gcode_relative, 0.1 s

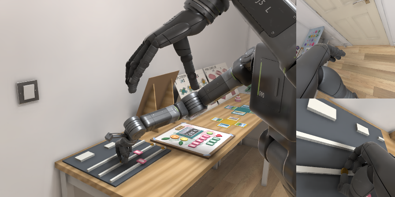R 535 -301 16, -1 0 -100, 42 -91 -1, 5, tips 18 32 106, 18 60 108, 7 44 68, -10 40 61, -21 40 55. L 419 285 494, 0 0 -100, -100 0 0, 96, tips 15 12 123, 21 -106 124, 4 -106 125, -13 -107 122, -28 -104 102. Base. Camera 473 798 609, -4 -96 -27, -100 5 0

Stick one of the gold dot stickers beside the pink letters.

T1 G91 G1 X-0.5 Y-0.8 Z4.0 A0.0 B0.0 C0.0 S0.0
T1 M100 (middle) 0.0 0.0 -1.9
T1 M100 (ring) 0.0 0.9 -1.4
T1 M100 (little) -0.3 1.1 -1.8
